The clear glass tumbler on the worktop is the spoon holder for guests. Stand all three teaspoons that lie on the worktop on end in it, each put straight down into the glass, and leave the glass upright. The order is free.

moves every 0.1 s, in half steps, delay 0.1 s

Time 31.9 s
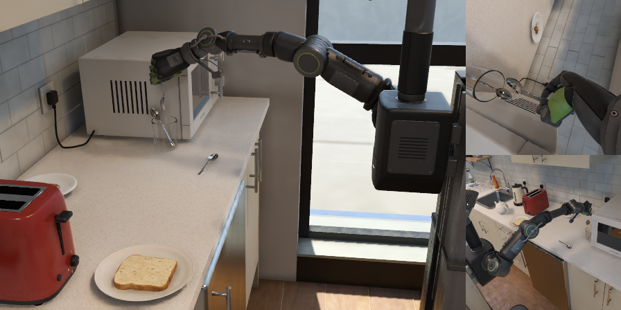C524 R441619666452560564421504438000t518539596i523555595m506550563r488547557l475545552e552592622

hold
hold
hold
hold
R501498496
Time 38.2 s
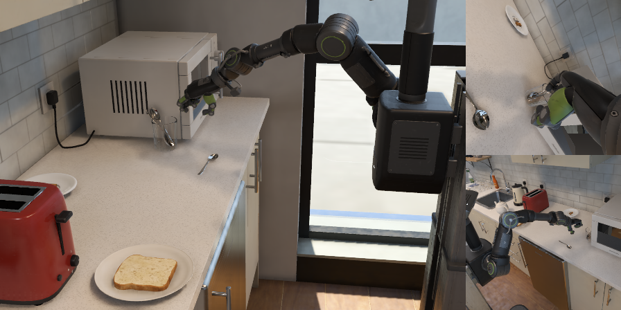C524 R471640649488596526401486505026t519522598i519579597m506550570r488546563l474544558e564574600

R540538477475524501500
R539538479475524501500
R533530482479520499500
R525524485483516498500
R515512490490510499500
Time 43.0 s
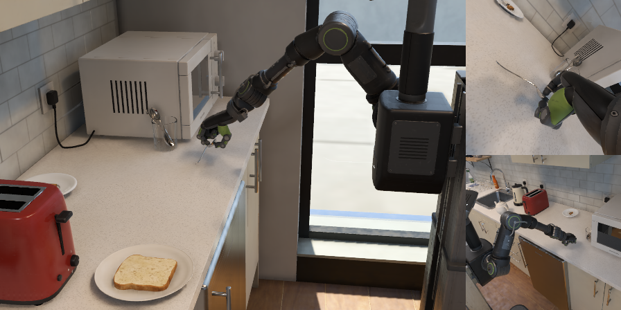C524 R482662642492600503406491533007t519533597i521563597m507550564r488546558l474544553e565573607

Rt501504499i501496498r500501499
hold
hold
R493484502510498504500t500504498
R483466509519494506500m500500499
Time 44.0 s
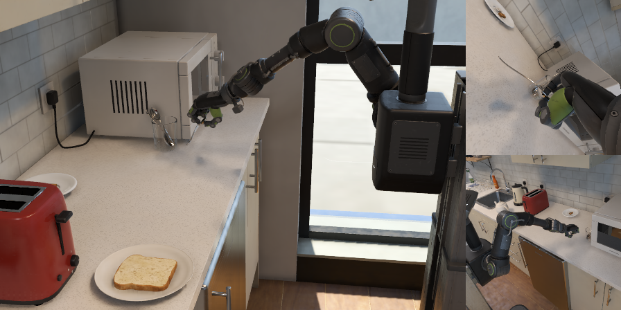C524 R474646648480593529406473522006t519534597i522562596m507550563r488547557l474545552e569570606

R465432522534492513500e506498520
R465436520536492514500e504500523
R465438520536492514500e499502521
R467440521537494510500e490506507
R467444521537496507500e486510498
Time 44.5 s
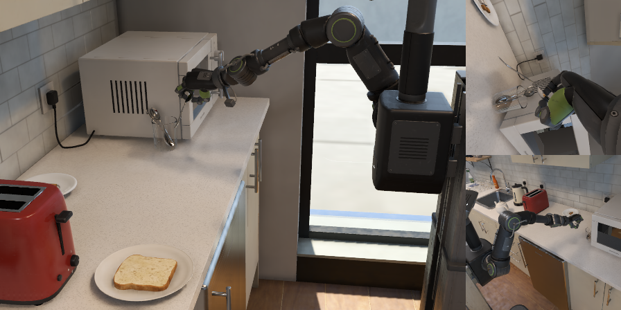C524 R464629656467576555409458503006t519534597i522562596m507550563r488547557l474545552e570570611

R468448520538496503500e480514487
R470454521538498500500e475516480
R472460521538500497500e469522471
R474468519538502494500e465528464
R475476518536506490500e462536459
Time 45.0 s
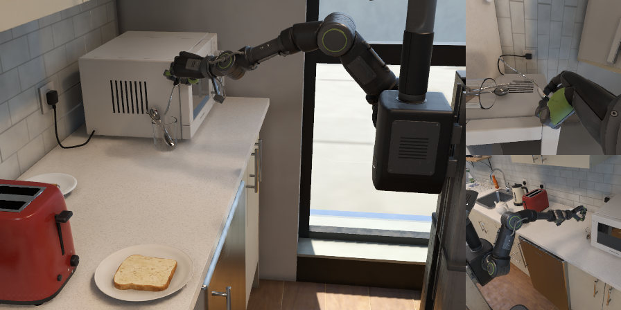C524 R456616663466553577409460487006t519534597i522562596m507550563r488547557l474545552e564574607

R478480515536508487500e464538469
R481486512535510483500e470534488
R482492513533512482500e475528509
R486498515530512482500e478524523
R488498516532512480500
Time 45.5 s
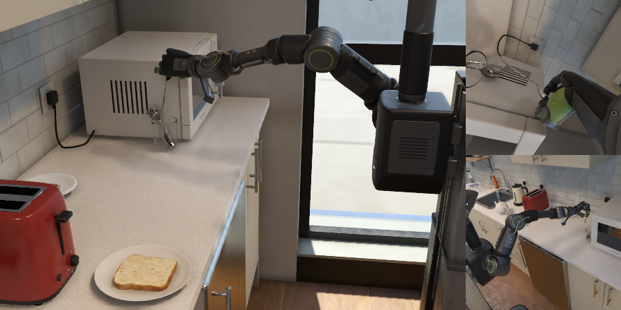C524 R450612668479531593404478485006t519534597i522562596m507550563r488547557l474545552e556582602

R486498515532514480500
R485498513532514480500
R488498510526510484500
R492496509521508487500
hold
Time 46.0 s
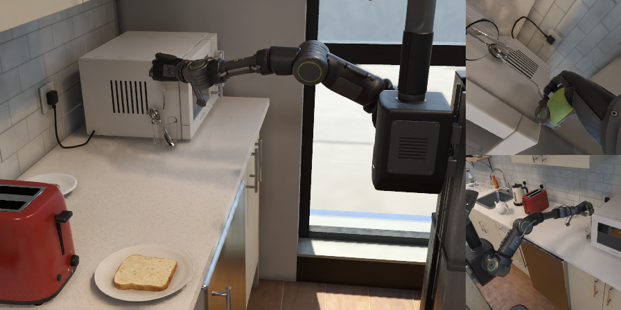C524 R446612672493508599400498493005t519534597i522562596m507550563r488547557l474545552e549592608

hold
hold
hold
hold
hold
R500514497508500500500
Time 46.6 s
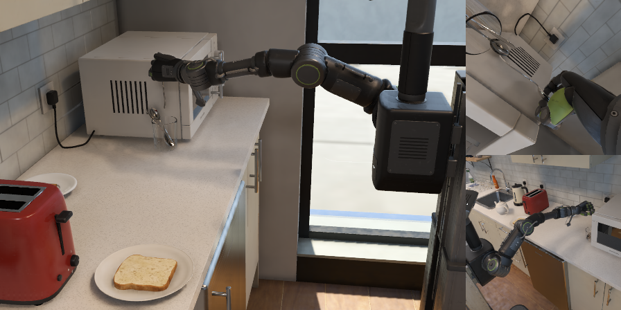C524 R446612673494505600400500494005t519534597i522562596m507550563r488547557l474545552e548594608

R501530496514500502500
R504548493514500505500
R507556490513500507500
R509560487512500508500
R512562487509500508500e488530492
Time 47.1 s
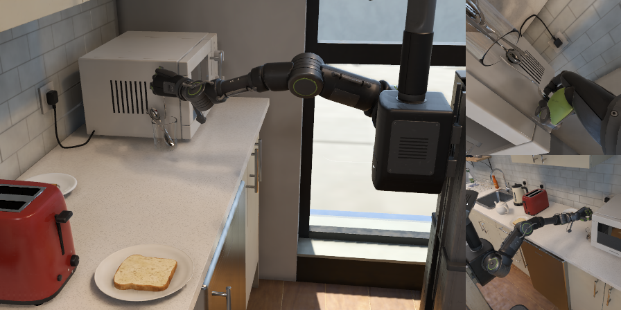C524 R447622672494494600400497494005t519534597i522562596m507550563r488547557l474545552e546599604

R511560488509500508500e490530502
R510558490509500508500e490532507
R510548490509500505500e490528510
R507534493507502504500
R507522496
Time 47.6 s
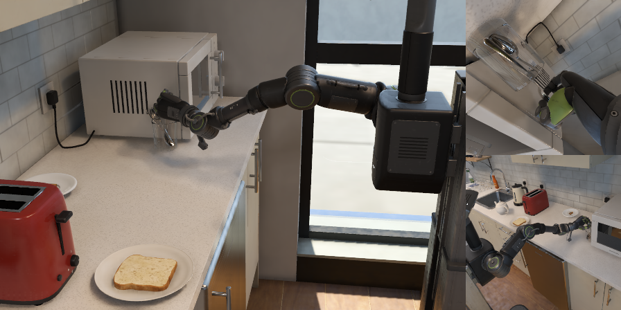C524 R449637669495486599401491494005t519534597i522562596m507550563r488547557l474545552e543607604

R504514496501500501500
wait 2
R503498497
hold
Rt501503499i500498499r500500499
Rt500501500i500499500r500500499
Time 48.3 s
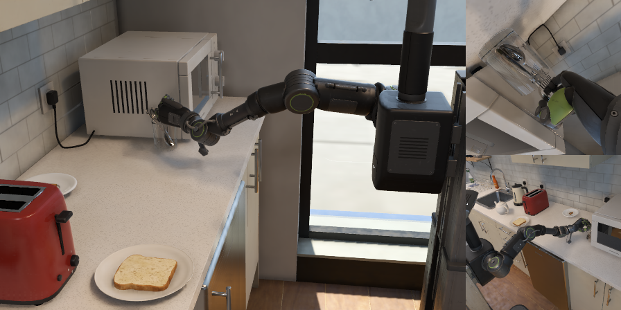C524 R449640669495485599401491494005t519534597i522562596m507550563r488547557l474545552e543610604

Rt500499500i500501500r500500501
Rt500498500r500500501
Rt500498500i500502500
Rt500497500i500503500
Rt500494501i499508501m500500502r500500501l500500501
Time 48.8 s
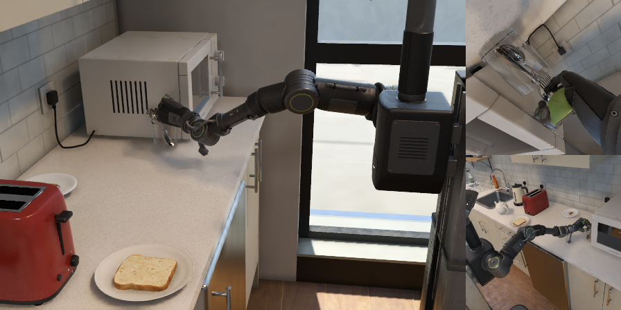C524 R449640669495485599401491494008t519532597i522563597m507550563r488547557l474545552e543610604

Rt500489500i498513501m500500504r500499503l500499502
Rt500490501i498513501m500500506r500499504
Rt500495500r500499504l500499504
Rm500500504r500500503
R501498499501500501500l500500503
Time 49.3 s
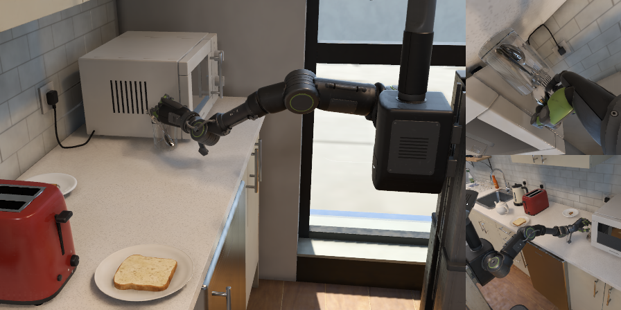C524 R449640669495485599401491494026t519521598i520578598m507550568r488546562l474544556e543610604

hold
Rr500500501
hold
R503496497
hold
R503494497
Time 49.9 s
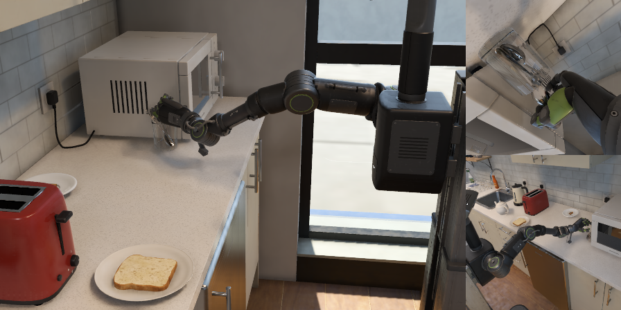C524 R449640669495485599401490494026t519522597i520579598m507550570r488546564l474544558e543610604

R507484496
R512470490e508466497
R521452484e514444500
R528444479497500497500e523428502
R538444468488500492500e535412500
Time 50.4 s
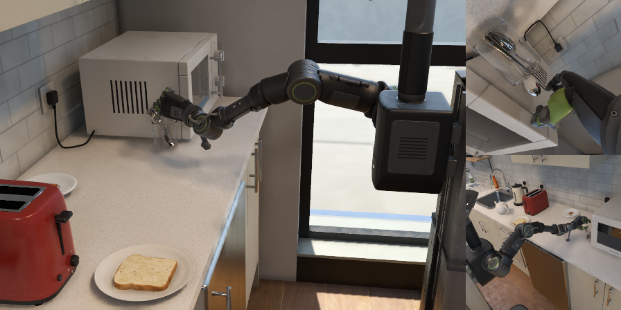C524 R452633667495485599401490494026t519522597i520579598m507550570r488546564l474544558e545603603

R549448453483500486500e549404494
R555456444478502482500e561408494
R557464441475502480500e564418508
R549472450478500480500e558436511
R538478462482500484500e546456507
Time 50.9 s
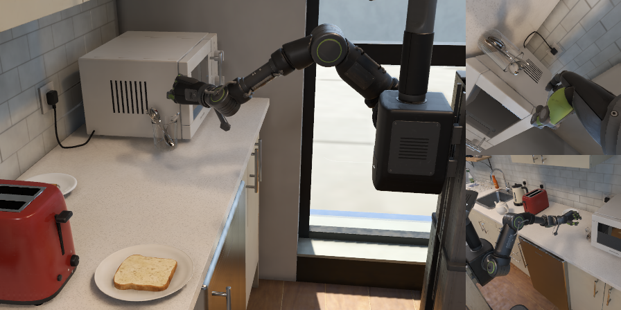C524 R465622654494503600400503494026t519522597i520579598m507550570r488546564l474544558e558580603

R522490479490502490500
R508496491
hold
hold
hold
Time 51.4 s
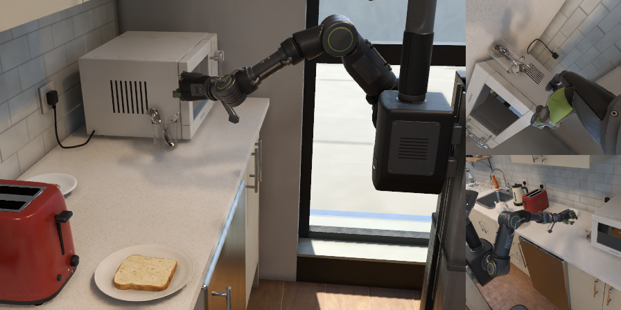C524 R468621650495510599401509494026t519522597i520579598m507550570r488546564l474544558e564574604

hold
hold
hold
hold
hold
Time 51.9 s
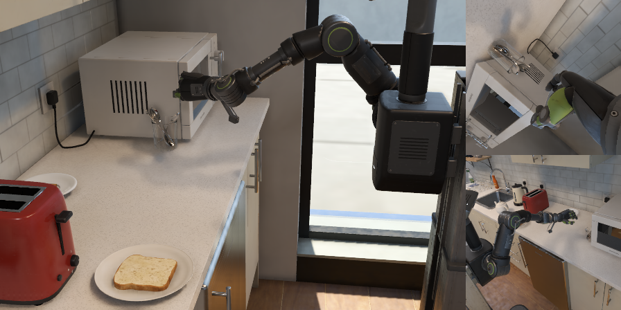C524 R468621650495510599401509494026t519522597i520579598m507550570r488546564l474544558e564574603

hold
hold
hold
hold
hold
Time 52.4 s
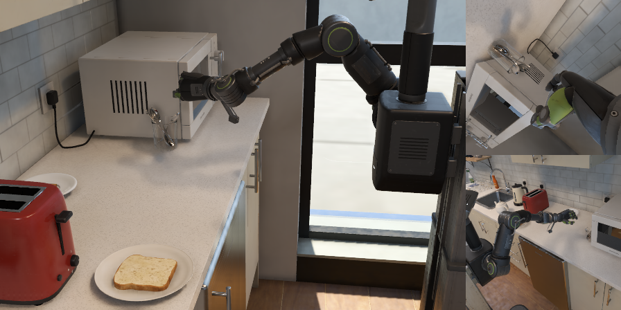C524 R468621650495510599401509494026t519522597i520579598m507550570r488546564l474544558e564574603

done
